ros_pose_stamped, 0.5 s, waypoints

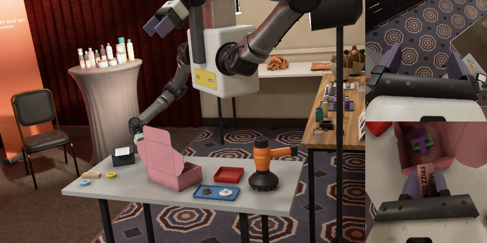R 276 -307 123, -17 80 -57, 98 21 0, 33. L 415 379 752, 82 0 -57, 0 -100 0, 94. Base. Camera 822 1564 830, -35 -89 -28, -91 39 -11
right_pose: {position: {x: 0.2762, y: -0.3067, z: 0.1233}, orientation: {x: -0.555, y: -0.691, z: -0.291, w: 0.359}}
right_gripper: {position: 0.0333}
left_pose: {position: {x: 0.4147, y: 0.3785, z: 0.7525}, orientation: {x: -0.887, y: -0.002, z: -0.463, w: 0.001}}
left_gripper: {position: 0.0940}
base: {forward: 0.0000, left: 0.0000, turn_left: 0.000}

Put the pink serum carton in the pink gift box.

right_pose: {position: {x: 0.2300, y: -0.1730, z: 0.1424}, orientation: {x: -0.512, y: -0.724, z: -0.268, w: 0.376}}
right_gripper: {position: 0.0314}
left_pose: {position: {x: 0.4147, y: 0.3787, z: 0.7526}, orientation: {x: -0.887, y: -0.002, z: -0.463, w: 0.001}}
base: {forward: -0.0001, left: -0.0001, turn_left: 0.000}
